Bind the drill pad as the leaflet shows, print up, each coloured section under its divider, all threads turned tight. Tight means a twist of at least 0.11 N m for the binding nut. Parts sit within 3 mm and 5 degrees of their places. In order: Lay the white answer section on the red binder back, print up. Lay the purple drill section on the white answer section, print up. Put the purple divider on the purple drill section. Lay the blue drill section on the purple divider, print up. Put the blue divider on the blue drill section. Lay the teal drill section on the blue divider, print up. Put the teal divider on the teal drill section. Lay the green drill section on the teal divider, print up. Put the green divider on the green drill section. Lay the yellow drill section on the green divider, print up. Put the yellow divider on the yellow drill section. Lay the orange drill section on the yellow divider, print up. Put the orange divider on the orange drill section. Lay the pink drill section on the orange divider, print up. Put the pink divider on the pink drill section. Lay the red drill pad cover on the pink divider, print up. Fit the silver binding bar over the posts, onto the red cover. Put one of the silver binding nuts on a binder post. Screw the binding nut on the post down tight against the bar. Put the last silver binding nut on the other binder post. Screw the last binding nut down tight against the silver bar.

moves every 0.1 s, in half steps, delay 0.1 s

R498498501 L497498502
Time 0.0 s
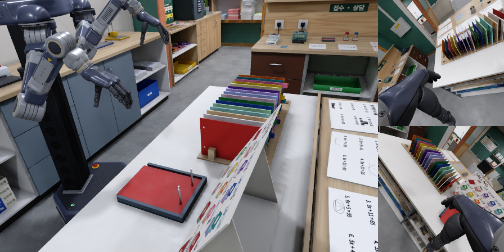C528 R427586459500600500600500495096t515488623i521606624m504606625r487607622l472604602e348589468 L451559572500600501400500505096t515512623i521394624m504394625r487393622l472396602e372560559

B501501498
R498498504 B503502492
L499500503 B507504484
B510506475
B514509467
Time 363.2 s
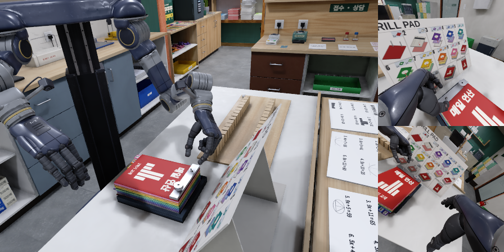C528 R423587370500600499591500458096t515488623i521606624m504606625r487607622l472604602e338572412 L499609416459581458426497567021t515479624i515427625m507457574r490460566l478461559e471608515

L553500629516452495500
L554500631516450495500
L554498631516448495500
L554498631517448497500
L554500631518450499500
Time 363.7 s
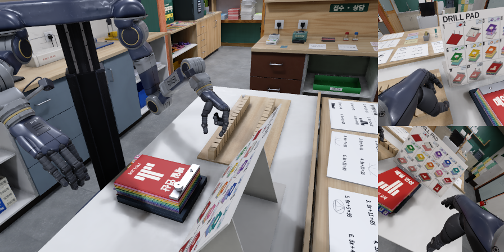C528 R423587370500600499591500458096t515488623i521606624m504606625r487607622l472604602e339572412 L515609450483588455403494524021t515479624i515427625m507457574r490460566l478461559e455613521

L552500632518452499500
L552500632517452502500
L550498633517450502500
L549498631517450502500e517496513
L549498631516452504500
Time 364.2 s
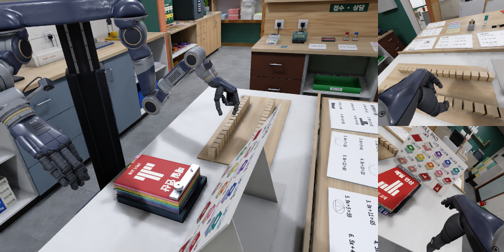C528 R423587370500600499591500458096t515488623i521606624m504606625r487607622l472604602e339572412 L530609486501594466403493478021t515479624i515427625m507457574r490460566l478461559e453613523

L549498634515454505500
L549498634515454505500
L546498633516454507500
L545498631514454508500
L544498634514454508500
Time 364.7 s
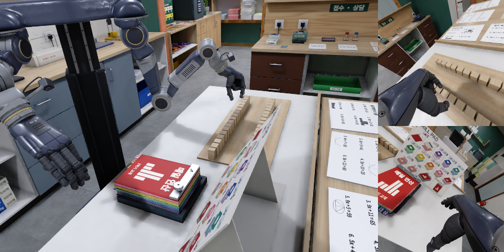C528 R423587370500600499591500458096t515488623i521606624m504606625r487607622l472604602e339572412 L543609522507598480422493438021t515479624i515427625m507457574r490460566l478461559e463611528

L543502632514456508500e547478533
L541506629514456508500e546476531
L539514621514458508500e543478514
L536528609511462507500e536480506
L530538591510466506500
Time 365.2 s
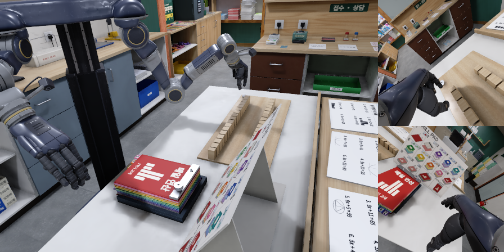C528 R423587370500600499591500458096t515488623i521606624m504606625r487607622l472604602e339572412 L555613556503600494453496412021t515479624i515427625m507457574r490460566l478461559e475605534

L523544575509472504500
L515544554506480503500
L511538535505486501500
L507528519503490501500
L502516508
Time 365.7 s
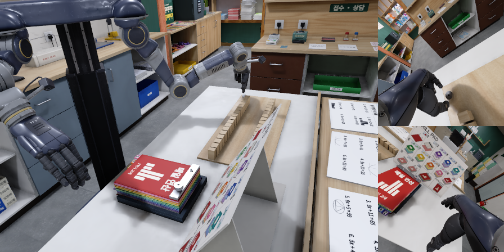C528 R423587370500600499591500458096t515488623i521606624m504606625r487607622l472604602e339572412 L559624570500600499470499405021t515479624i515427625m507457574r490460566l478461559e479602535

L499506503502498499500
hold
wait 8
L496498500
hold
L496498500
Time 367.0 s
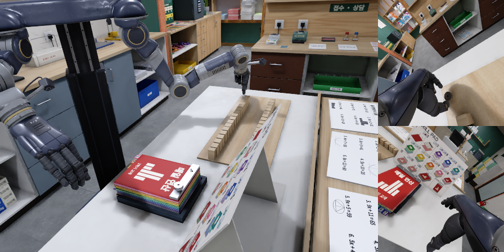C528 R423587370500600499591500458096t515488623i521606624m504606625r487607622l472604602e339572412 L559625570501600500471500404021t515479624i515427625m507457574r490460566l478461559e478602535

hold
hold
L498502501500502500500
L500508500
L500518500501502502500
L500524500501504502500
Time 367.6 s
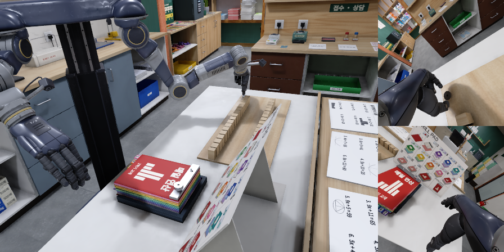C528 R423587370500600499591500458096t515488623i521606624m504606625r487607622l472604602e339572412 L559627570500600500470500405021t515479624i515427625m507457574r490460566l478461559e478603535

L498526501
L497520502
L497512502
L498506501
hold
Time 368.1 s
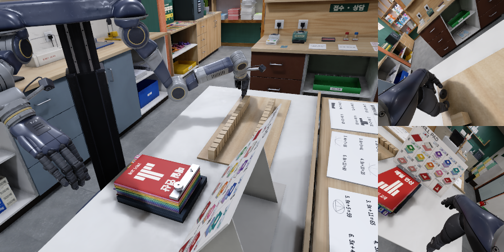C528 R423587370500600499591500458096t515488623i521606624m504606625r487607622l472604602e339572412 L559632570500600500469500405021t515479624i515427625m507457574r490460566l478461559e476604534

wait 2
Lt500495500i500505500
hold
Lt500495500i500505500
Lt500496500i500505500
Lt500496500i500505500
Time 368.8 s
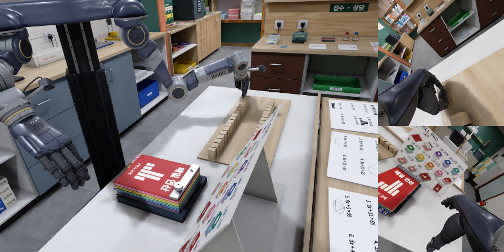C528 R423587370500600499591500458096t515488623i521606624m504606625r487607622l472604602e339572412 L559632570500600500469500405014t515473624i515432625m507457574r490460566l478461559e476604534

Lt500496500i500505500
Lt500497499i500503499
Lt501492498i501508498m500500498r500499499l501500499
Lt501487496i502513496m500500497r500500497l501500497
Lt501486496i502514496m500500497
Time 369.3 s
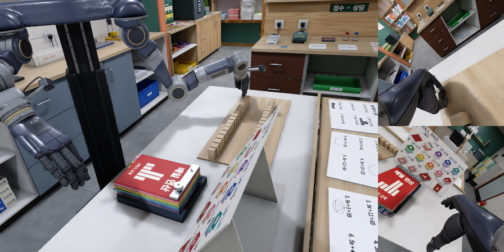C528 R423587370500600499591500458096t515488623i521606624m504606625r487607622l472604602e339572412 L559632570500600500469500405010t515471624i515435625m507457572r490460564l479461558e476604534

L497494502t501485496i502515496m500500497r500500497l501500497
L496484500499502498500t501486496m500500497r500500497l501500498
L495464496501506497500m500500497l500500498
L492438486502514499500m500500497r500500497l500500498
L487416470503526498500e500500507
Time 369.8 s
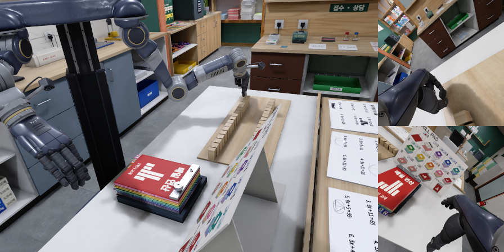C528 R423587370500600499591500458096t515488623i521606624m504606625r487607622l472604602e339572412 L559624568501600501464501407009t515471624i515436626m507457568r490460560l479461555e476604534

L481408451502536496500m500500497r500499497l500499498e493504504
L472414428504546495500e486508496
L465424405504556495500
L457442388504562495500m500499498r500499499l500499498
L454466374504564495500
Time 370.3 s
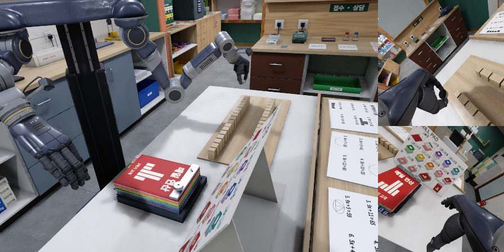C528 R423587370500600499591500458096t515488623i521606624m504606625r487607622l472604602e339572412 L551603547507600504427507433009t515471624i515436626m507456564r490459557l478459552e471607533

L451486366505564497500
L449496365503564498500r499499499l500499500
L449498365502566499500
L449500365503568501500e470510488
L449500365501568502500e482506492
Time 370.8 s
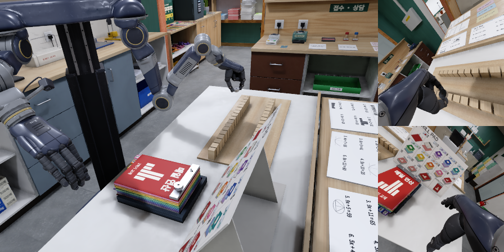C528 R423587370500600499591500458096t515488623i521606624m504606625r487607622l472604602e339572412 L538601511511599503401511487010t515471624i515436626m507455563r490458556l478458551e460612526

L447500366502566503500e495502491
L446500365502568503500e509498492
L446502365501570506500
L447500366502570508500
L445500367502570508500
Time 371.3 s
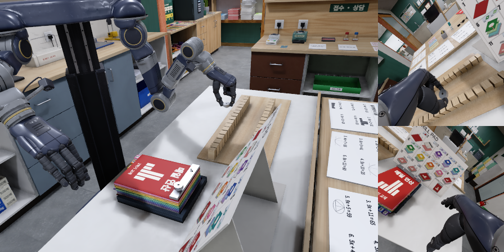C528 R423587370500600499591500458096t515488623i521606624m504606625r487607622l472604602e339572412 L523601474507600500413507549010t515471624i515436626m507455563r490458556l478458551e464611524

L443500368502568508500
L442500367501564506500
L442500367500558507500e562470463
L441498368500550507500e560464453
L440498371500536504500e551464440
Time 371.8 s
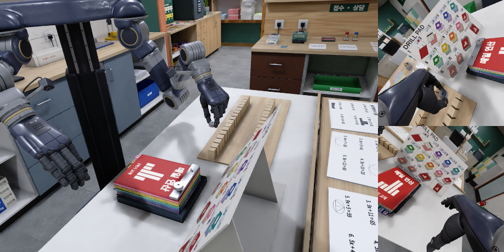C528 R423587370500600499591500458096t515488623i521606624m504606625r487607622l472604602e339572412 L508601439501600500453500588010t515471624i515436626m507455563r490458556l478458551e480604515

L441498377499522503500
L448502389498512501500
L456506405
L464512426
L474522448498500501500
